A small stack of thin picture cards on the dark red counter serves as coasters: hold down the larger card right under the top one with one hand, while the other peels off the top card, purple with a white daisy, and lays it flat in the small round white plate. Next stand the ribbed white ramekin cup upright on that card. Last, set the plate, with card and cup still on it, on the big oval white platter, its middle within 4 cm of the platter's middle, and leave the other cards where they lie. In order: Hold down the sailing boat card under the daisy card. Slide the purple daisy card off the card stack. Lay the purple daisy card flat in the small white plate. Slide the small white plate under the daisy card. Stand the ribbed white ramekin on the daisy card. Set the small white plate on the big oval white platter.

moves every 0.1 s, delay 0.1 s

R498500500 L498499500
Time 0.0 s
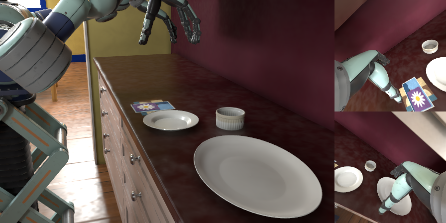C519 R502522446500600500596501529096t515488623i521606624m504606625r487607622e445520378 L492536541500600500404500471096t515512623i521394624m504394625r487393622e431509604

hold
L499500499
Re505497504 Le502502500
R499500499e504494502 Le502500500
Re503492501 L498499500e502499501
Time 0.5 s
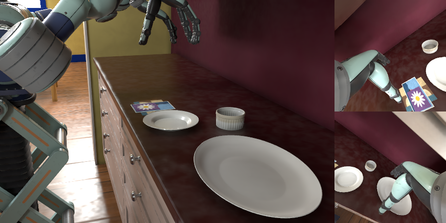C519 R502522446499600500596501529096t515488623i521606624m504606625r487607622e444519377 L492536540499600500404500471096t515512623i521394624m504394625r487393622e431508604

Re503492501 Le502499501
Re502490501 Le502498501
Re502489501 Le502498501
Re502489501 Le503497501
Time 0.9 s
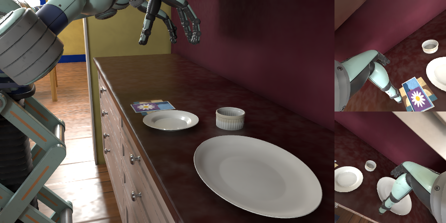C519 R502522446499600500596501529096t515488623i521606624m504606625r487607622e441514375 L492536541499600500404499471096t515512623i521394624m504394625r487393622e431506605

Re501486500 Le502496501
R498500500e502486501 Le502496501
Re502487501 L499501500e502497501
Re503485501 Le502495501
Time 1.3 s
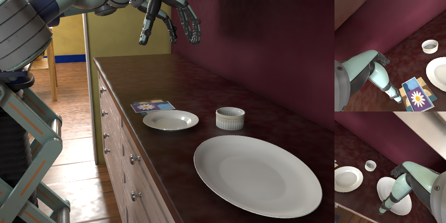C519 R502522446499600500596501529096t515488623i521606624m504606625r487607622e438508373 L492536541499600500404499471096t515512623i521394624m504394625r487393622e431503606

Re502483501 Le501494501
Re503484501 Le501494500
Re504486502 Le501495500
Re506487503 Le501496500
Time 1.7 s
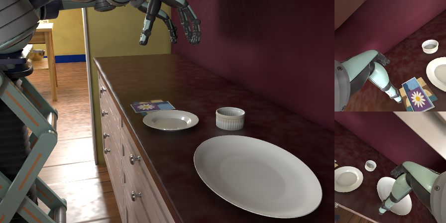C519 R502522446499600500596501529096t515488623i521606624m504606625r487607622e435501371 L492536541499600500404499471096t515512623i521394624m504394625r487393622e431498607

Re506487503 Le501496499
Re507487503 Le501496499
R499498500e507487504 Le501496499
Re508487503 Le502496499
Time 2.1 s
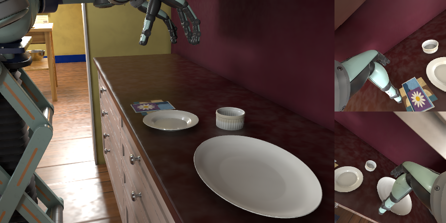C519 R502522446499600500596501529096t515488623i521606624m504606625r487607622e433495370 L492536541499600500404499471096t515512623i521394624m504394625r487393622e431495608

Re508487504 L498499499e501496499
R498499499e508487504 Le501496499
Re509489504 Le501496499
Re510493505 L499499500e501498498
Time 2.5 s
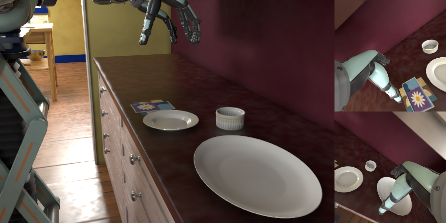C519 R502522446499600500596501529096t515488623i521606624m504606625r487607622e431489369 L492536540499600500404499471096t515512623i521394624m504394625r487393622e431492608

hold
Re512501506 Le501503498
hold
R499497500
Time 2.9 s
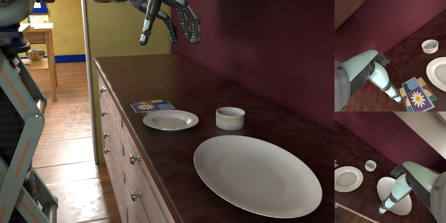C519 R502522446499600500596501529096t515488623i521606624m504606625r487607622e431488369 L492536541499600500404499471096t515512623i521394624m504394625r487393622e431492608

L498498499
hold
Rt501500500i500501500
Rt520512503i501507497m500504500r500501500
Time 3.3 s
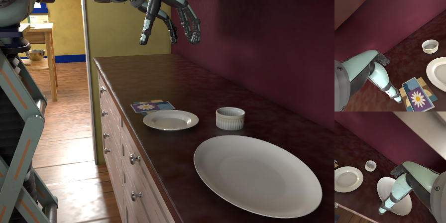C519 R502522446499600500596501529096t515488623i521606624m504606625r487607622e431488369 L492536541499600500404499471096t515512623i521394624m504394625r487393622e431492608

Rt550542495i502517492m500514497r499509497
Rt559572477i504532479m500534488r498516493
Rt535589458i505530478m500534485r496530483
Rt494579456m501528482
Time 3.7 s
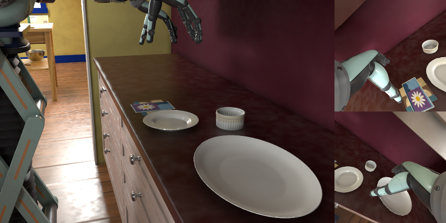C519 R502522446499600500596501529083t564524619i523621617m504623622r487615619e431488369 L492536541499600500404499471096t515512623i521394624m504394625r487393622e431492608

Rr497520484
Rt482519490m500508493
Rt492503501i501499501m500492507r499502497
Rt494492510i502488510m500446523r501468519
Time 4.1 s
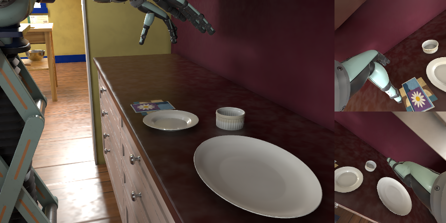C519 R502522446499600500596501529029t559601576i527639603m504652604r483644599e431488369 L492536541499600500404499471096t515512623i521394624m504394625r487393622e431492608

Rt488485515i502479515m501400500r505415512
Rt480480515i502481513m501404452r507399470
Rt479484509i501484507m500444442r506431441
Rt486491504r503476450
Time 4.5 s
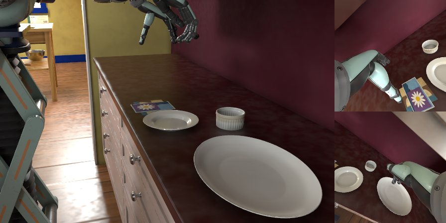C519 R502522446499600500596501529000t542585593i529615620m505543589r489545596e431488369 L492536541499600500404499471096t515512623i521394624m504394625r487393622e431492608

Rt495497500r501499480
Rt499498501m500500494r500501494
R498500500t500499500m500501495r500501496 Lt500498501i500502501m500502500r500502500
R498504504501497500500 L498502499t500495501i500505501m500506500r500506500
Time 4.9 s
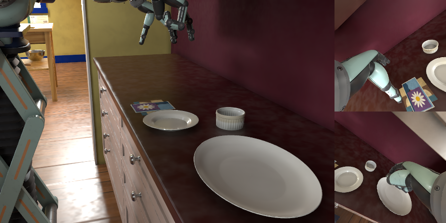C519 R502522446499600500596501529000t533579594i529609621m506539566r490538560e431488369 L492536541499600500404499471096t515512623i521394624m504394625r487393622e431492608

R499509511501494500500r500500499 L497507499t500492501i500508501m500509500r500509500
R499517520501491499500 L496513499500501501500t500490501i500510500m500510500r500510500
R500525528501487499500 L496518500500502502500t500489500i500510500m500510500r500510500
R500531536501484499500 L496523500500502502500t500489500i500510500m500511500r500511500
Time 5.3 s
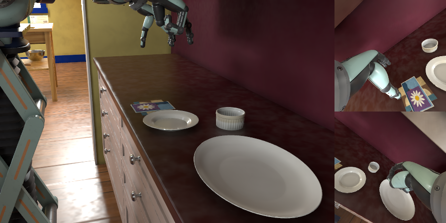C519 R502528452500600501592500538000t533578595i529610621m506540564r490538559e435490371 L491540540498600500404498472083t515502625i521405625m504404625r488404622e430495608

R500535541501482499500 L496526499499502502500t500490500i500505500m500506500r500505500
R499537542501481499500 L495527498499502502500t500496500i500505500m500505500r500505500
R500537542502481498500 L494527499500502502500i500501500m500501500r500504500
R500537542502481498500 L494526499500502502500t500493500i500505500m500503500e498514499
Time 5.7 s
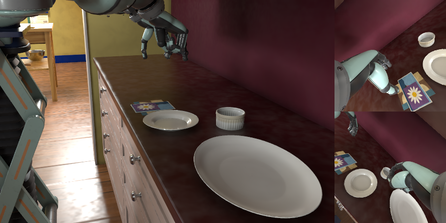C519 R503543470501600502579498561000t533578595i529610621m506540564r490538559e447496379 L489551540495600499403495475064t515492625i521413625m504413625r488412622e429501609

R499537542502481499500e533526533 L495526499499502502500t500499500i500502500r500501500e498513499
R499536542502481499500 L496526499499503502500t500497500i500503500r500501500e498514498
R500537542502481498500 L495528499500503502500t500502500i500499500m500501500e499516496
R501536543502480498500 L494527498500502502500i500499500e499515496
